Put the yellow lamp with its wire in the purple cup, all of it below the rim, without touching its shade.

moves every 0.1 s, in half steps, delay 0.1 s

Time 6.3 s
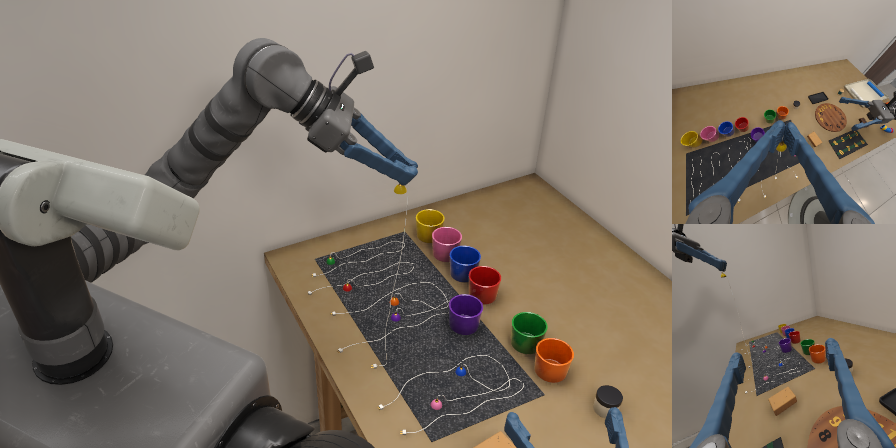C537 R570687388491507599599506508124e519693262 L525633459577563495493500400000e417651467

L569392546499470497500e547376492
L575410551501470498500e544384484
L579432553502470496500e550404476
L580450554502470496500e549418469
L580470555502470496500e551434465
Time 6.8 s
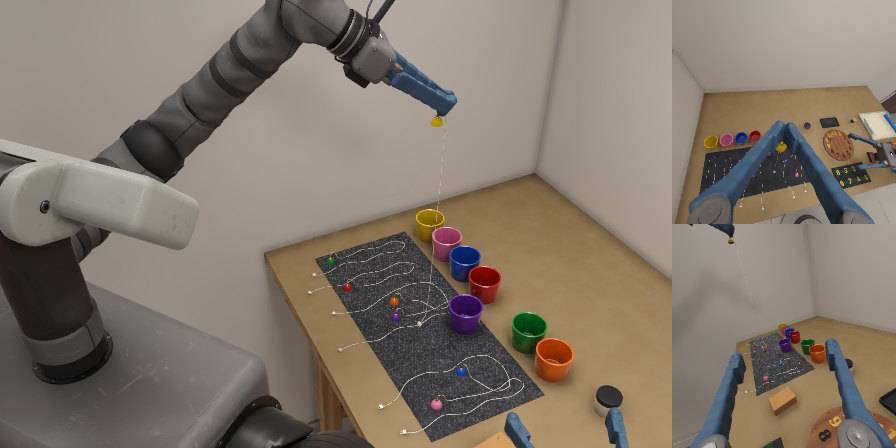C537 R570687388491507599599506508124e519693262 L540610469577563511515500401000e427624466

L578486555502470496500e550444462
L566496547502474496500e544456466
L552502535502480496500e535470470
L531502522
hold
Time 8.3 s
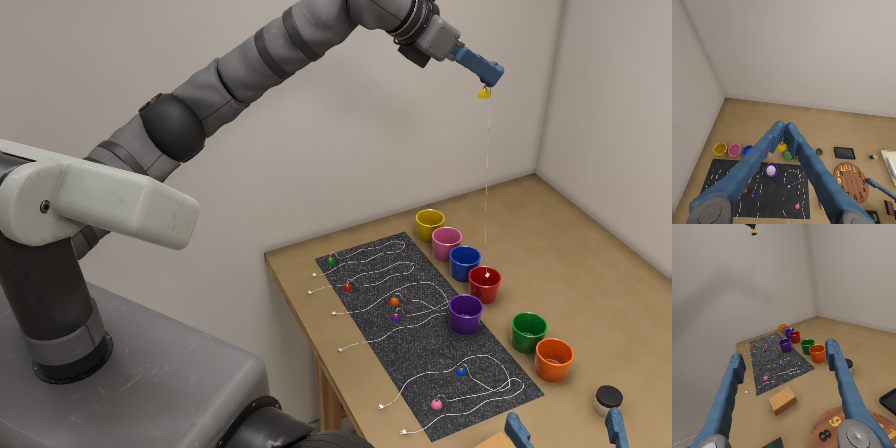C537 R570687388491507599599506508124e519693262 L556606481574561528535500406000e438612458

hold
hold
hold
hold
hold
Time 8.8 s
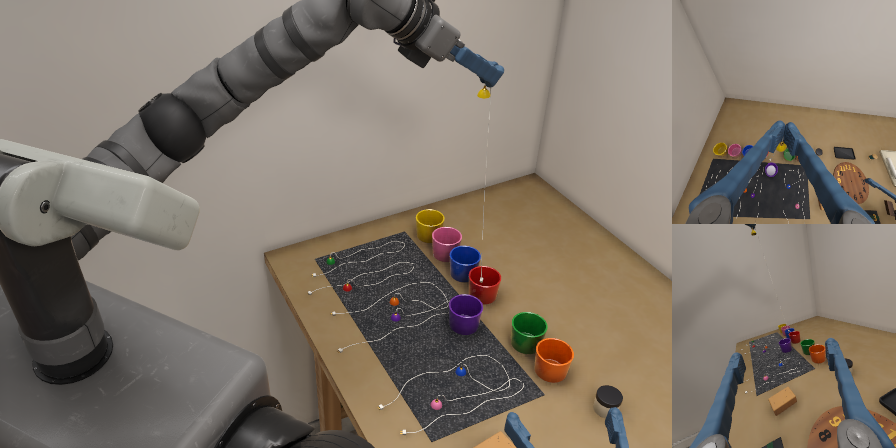C537 R570687388491507599599506508124e519693262 L556606481574561528535500406000e438612458

hold
hold
hold
hold
hold
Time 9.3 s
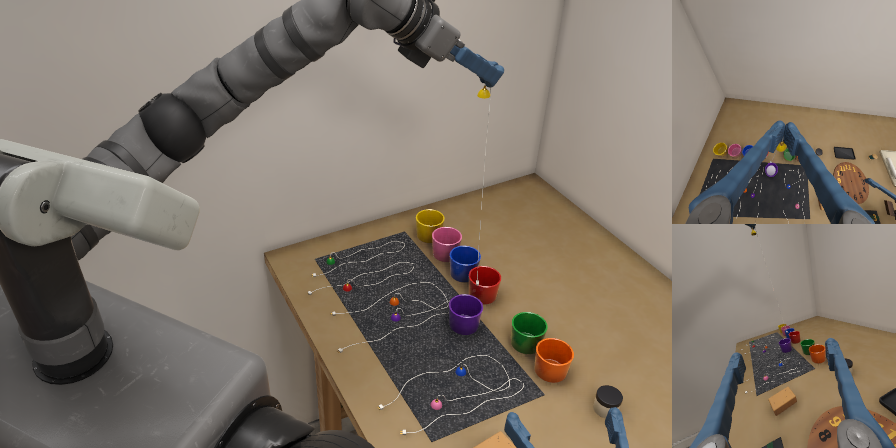C537 R570687388491507599599506508124e519693262 L556606481574561528535500406000e438612458

hold
hold
hold
hold
hold
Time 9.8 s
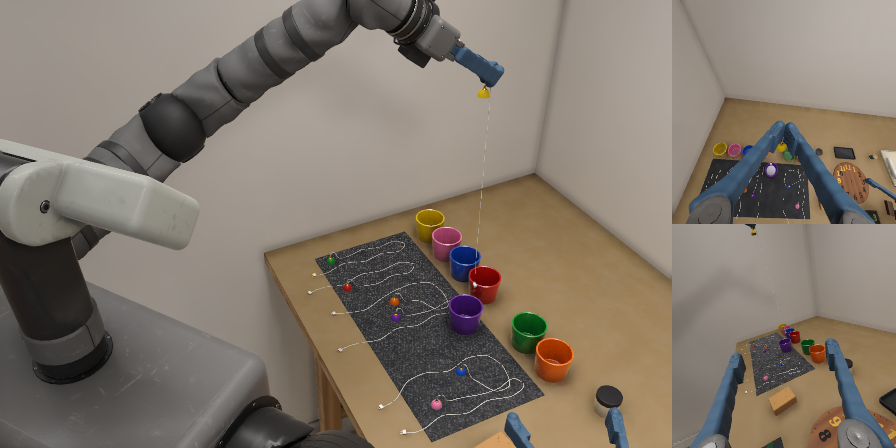C537 R570687388491507599599506508124e519693262 L556606481574561528535500406000e438612458

hold
hold
hold
hold
hold
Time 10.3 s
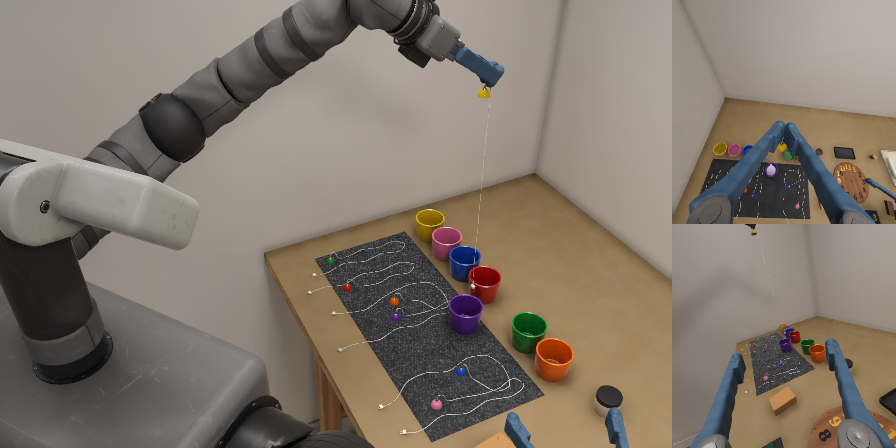C537 R570687388491507599599506508124e519693262 L556606481574561528535500406000e438612458

hold
hold
hold
hold
hold
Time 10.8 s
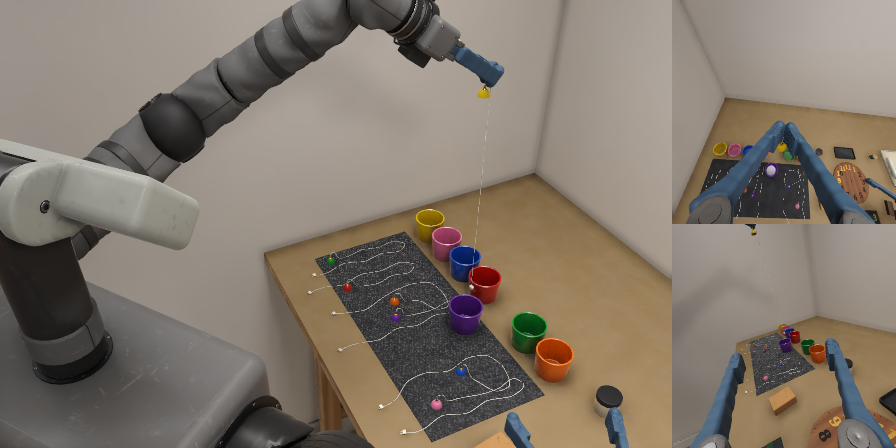C537 R570687388491507599599506508124e519693262 L556606481574561528535500406000e438612458

hold
hold
hold
hold
hold
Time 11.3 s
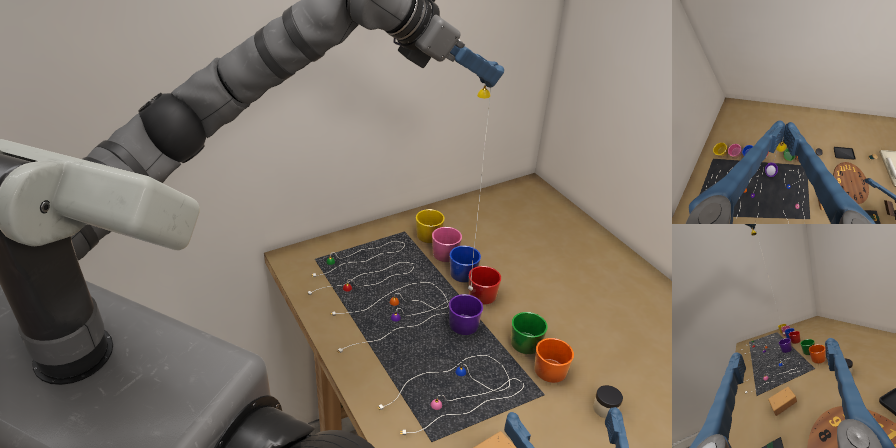C537 R570687388491507599599506508124e519693262 L556606481574561528535500406000e438612458

hold
hold
hold
hold
hold
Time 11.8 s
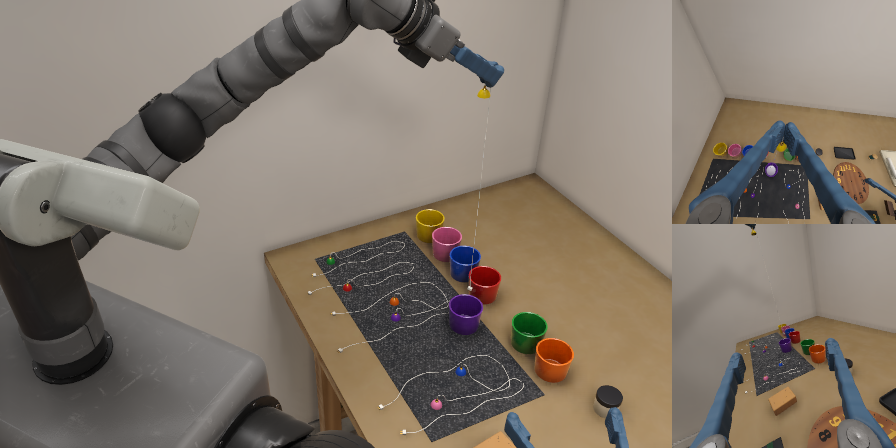C537 R570687388491507599599506508124e519693262 L556606481574561528535500406000e438612458

hold
hold
hold
hold
hold
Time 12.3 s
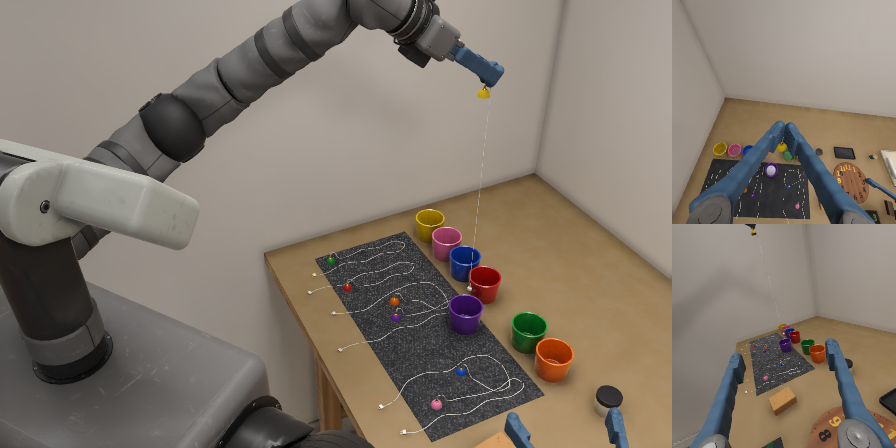C537 R570687388491507599599506508124e519693262 L556606481574561528535500406000e438612458

hold
hold
hold
hold
hold
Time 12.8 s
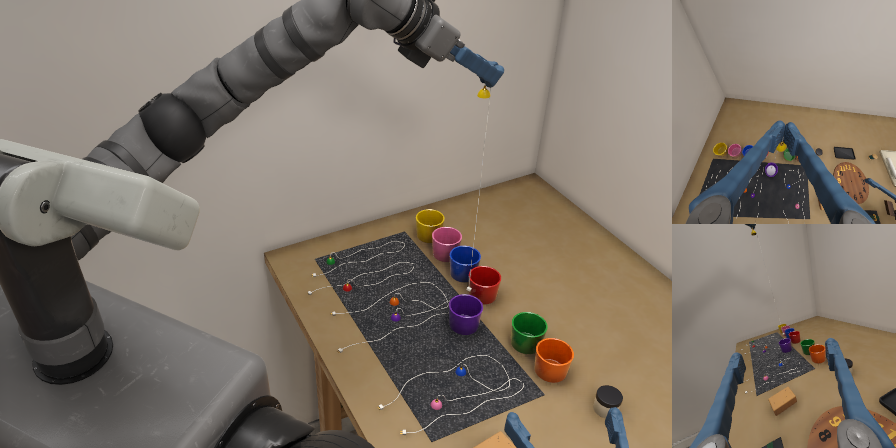C537 R570687388491507599599506508124e519693262 L556606481574561528535500406000e438612458

hold
hold
hold
hold
hold
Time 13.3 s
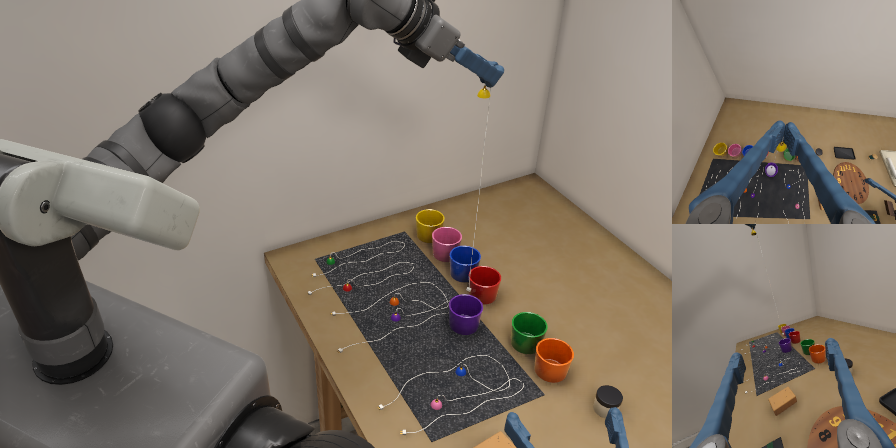C537 R570687388491507599599506508124e519693262 L556606481574561528535500406000e438612458

hold
hold
hold
L502526501
L503552499
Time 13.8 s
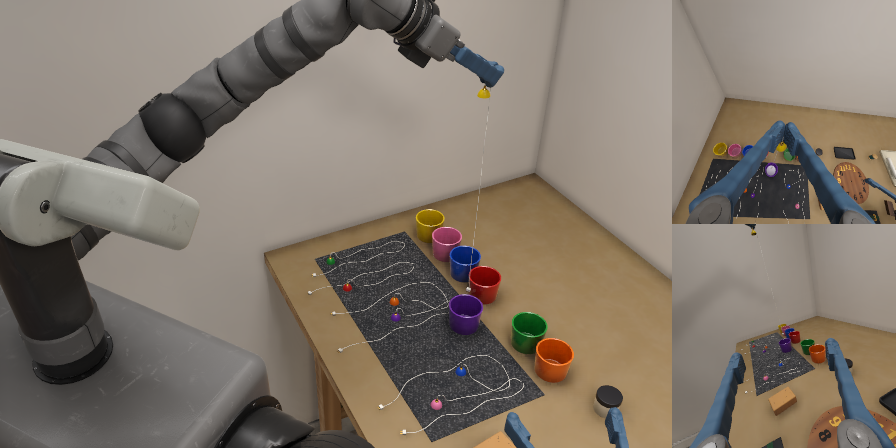C537 R570687388491507599599506508124e519693262 L556606481574561528535500406000e438612458

L502574501e484540519
L501576498e479538519
L498566499
L498556499499500502500
L500540500
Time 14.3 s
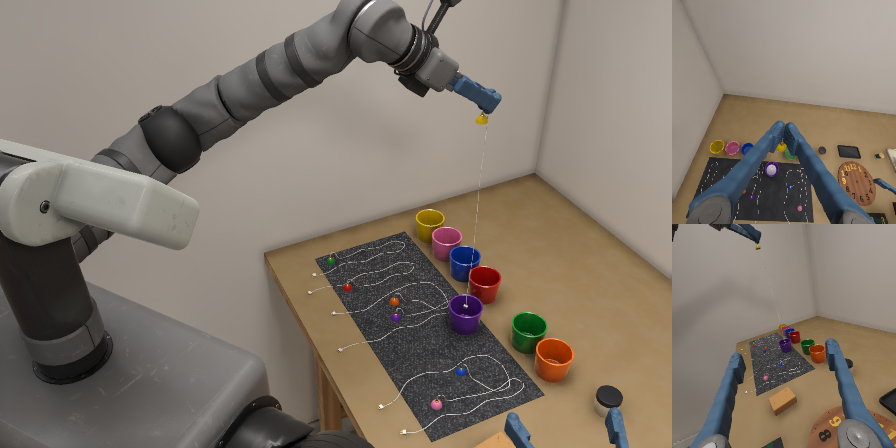C537 R570687388491507599599506508124e519693262 L557619481574561528536500407000e435619461

L500530500
L500524500
L500522500
L500522500
L500522500
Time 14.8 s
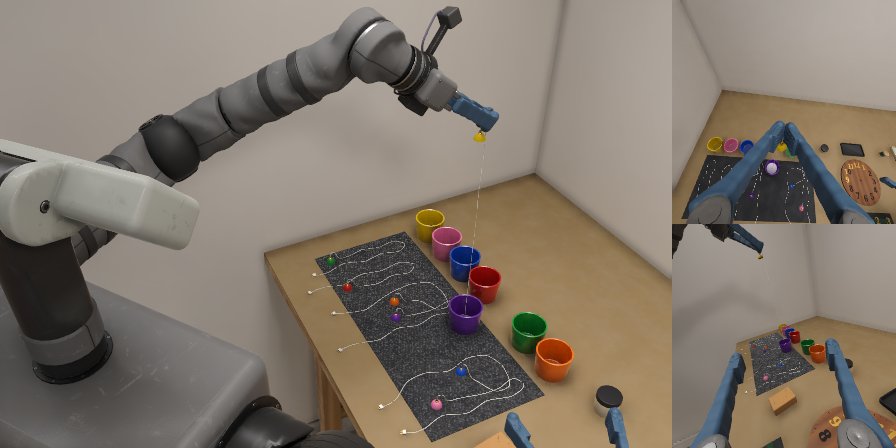C537 R570687388491507599599506508124e519693262 L557626480574562528535500407000e434623462

L500520500
L500520500
L501520498
L501522498
L500522500
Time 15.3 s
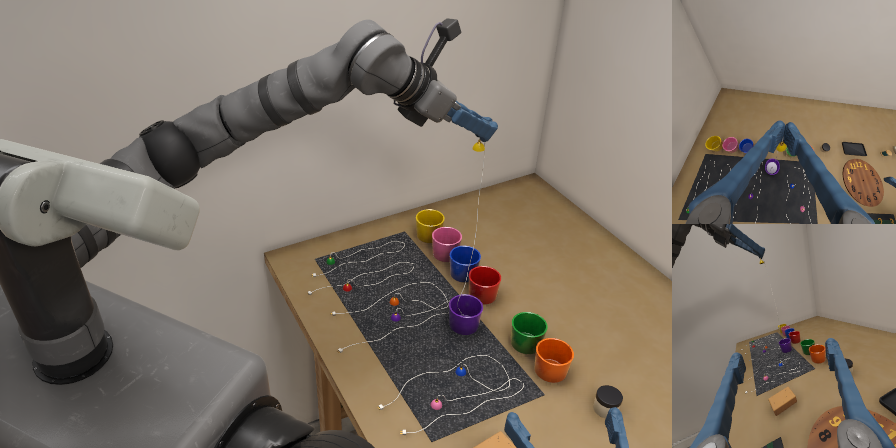C537 R570687388491507599599506508124e519693262 L557630480574562528536500407000e433626463

L500522500
L499520502
L500518500
L500514500
hold
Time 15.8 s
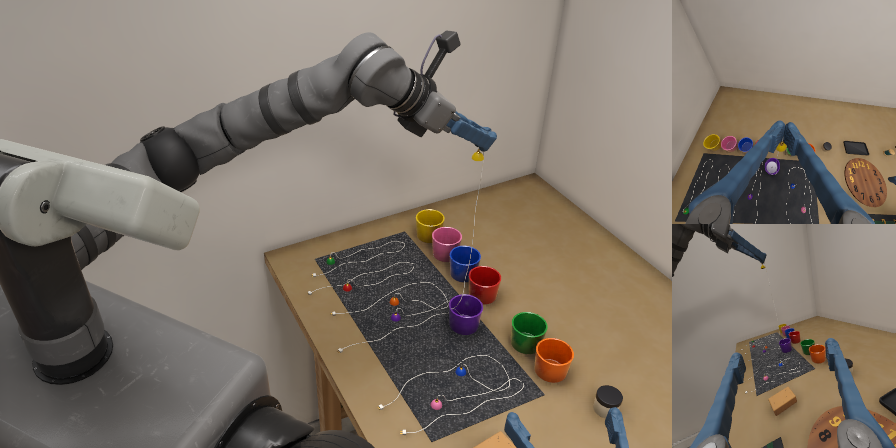C537 R570687388491507599599506508124e519693262 L557634480574562528535500407000e432628463

hold
hold
hold
hold
hold
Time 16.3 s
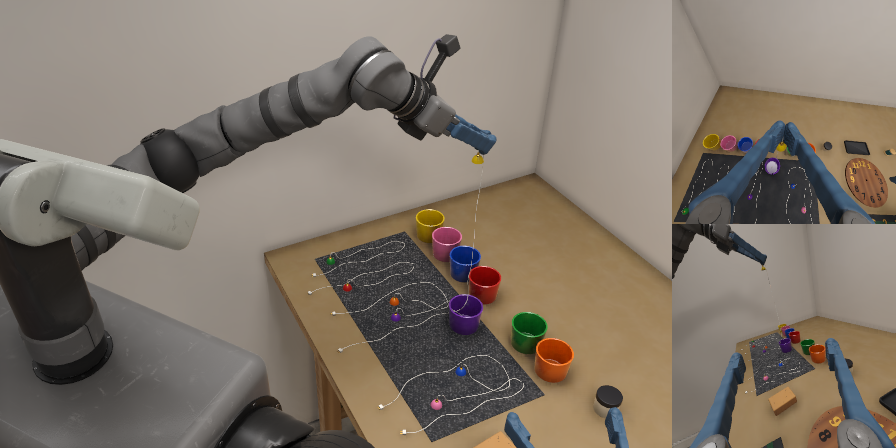C537 R570687388491507599599506508124e519693262 L557636480574562528535500407000e432629463

hold
hold
hold
hold
hold
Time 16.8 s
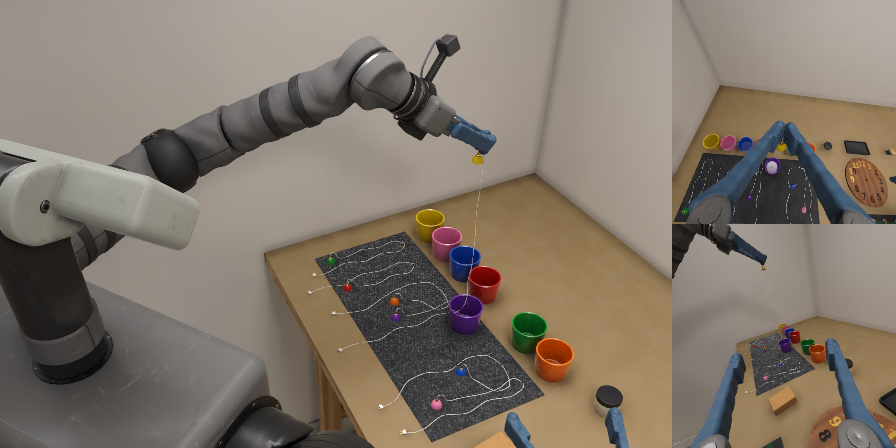C537 R570687388491507599599506508124e519693262 L557636480574562528535500407000e432629463

hold
hold
hold
hold
hold
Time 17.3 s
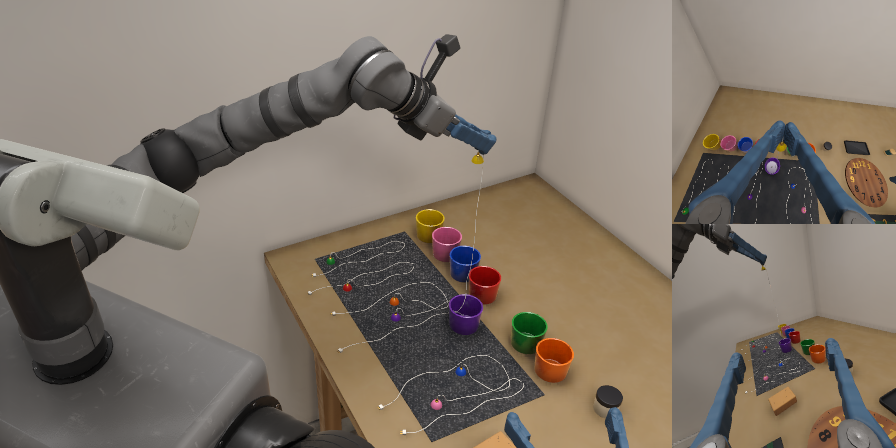C537 R570687388491507599599506508124e519693262 L557636480574562528535500407000e432629463

hold
hold
hold
hold
hold
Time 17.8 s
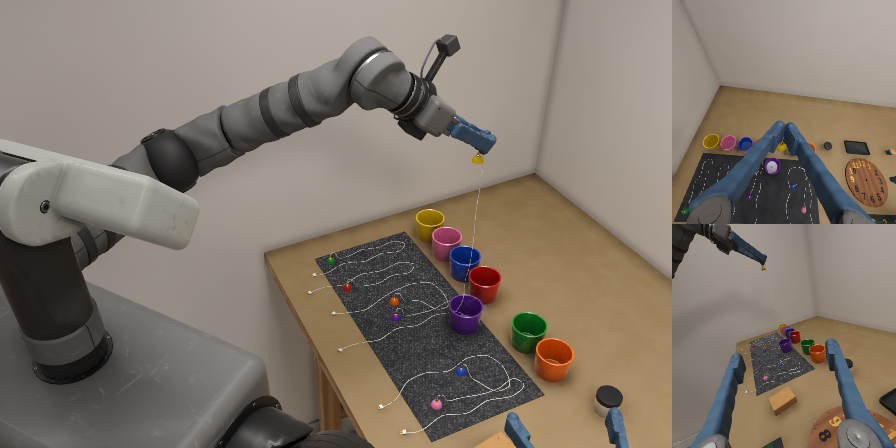C537 R570687388491507599599506508124e519693262 L557636480574562528535500407000e432629463

hold
hold
hold
hold
hold
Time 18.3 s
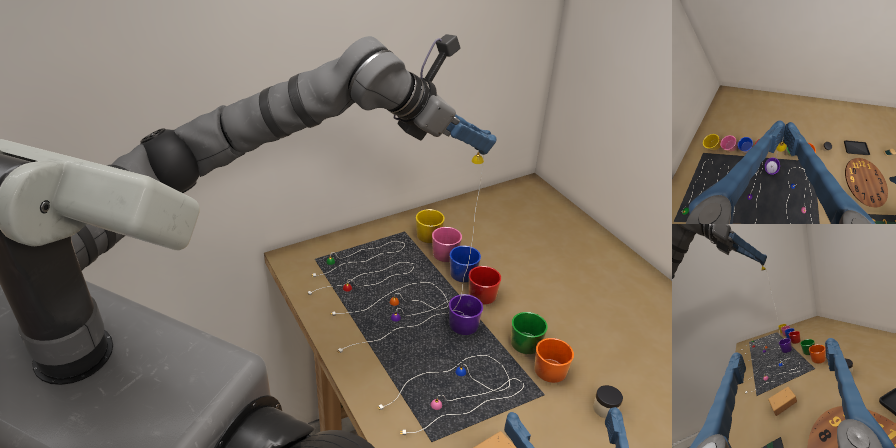C537 R570687388491507599599506508124e519693262 L557636480574562528535500407000e432629463

hold
hold
hold
hold
hold
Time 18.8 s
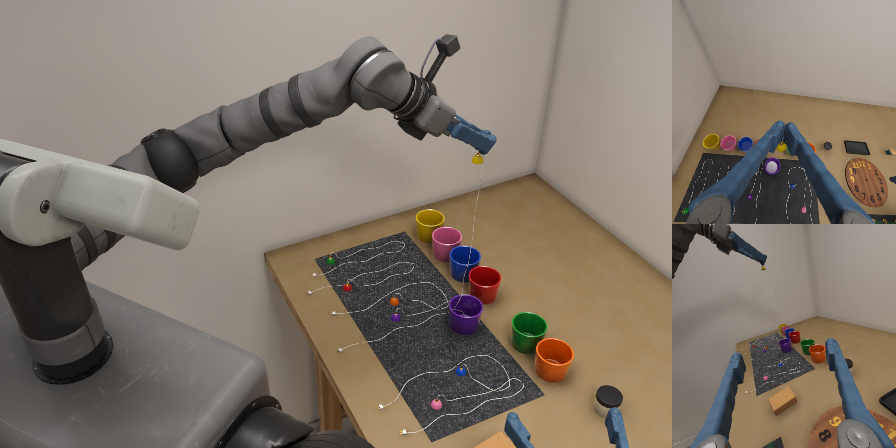C537 R570687388491507599599506508124e519693262 L557636480574562528535500407000e432629463

hold
hold
hold
hold
hold
